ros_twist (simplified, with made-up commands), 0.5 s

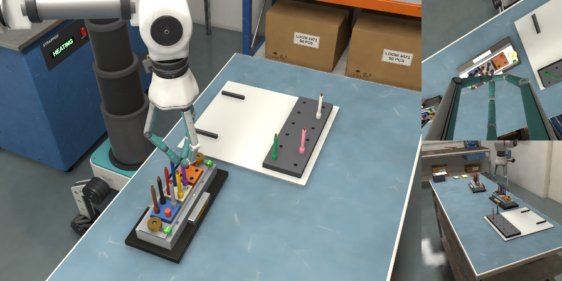R 503 -421 145, 0 0 -100, 84 55 -1, 3, tips 0 -8 199, 7 4 199, -7 4 199. Base. Camera 868 -935 754, -37 64 -67, 89 46 -5

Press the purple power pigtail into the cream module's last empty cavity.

twist: {linear: {x: -0.001, y: 0.001, z: -0.016}, angular: {x: 0.00, y: 0.00, z: 0.00}}
gripper: {position: 0.000}
thumb: {thumb_x: 0.000, thumb_y: 0.004, thumb_z: -0.001}
index: {index_x: -0.005, index_y: -0.001, index_z: 0.001}
middle: {middle_x: 0.002, middle_y: -0.005, middle_z: -0.001}
cmd_vel: {linear: {x: 0.000, y: 0.000}, angular: {z: 0.000}}
